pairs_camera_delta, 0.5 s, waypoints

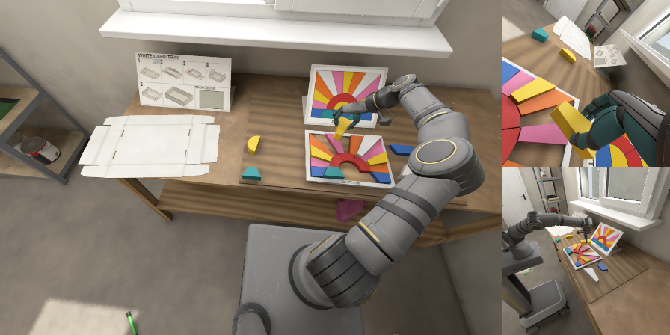R 336 -156 764, 0 51 86, -88 -41 24, 30, tips 13 16 105, 17 58 105, 3 60 105. Base. Camera 691, 0 -51 -86

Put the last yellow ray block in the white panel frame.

position x=+24 y=+14 z=+5 rotation rx=+0.1 ry=-7.2 rz=-12.2 grip=-15 thumb thumb_x=+1 thumb_y=+12 thumb_z=-2 index index_x=+0 index_y=-6 index_z=-1 middle middle_x=+0 middle_y=-4 middle_z=-1
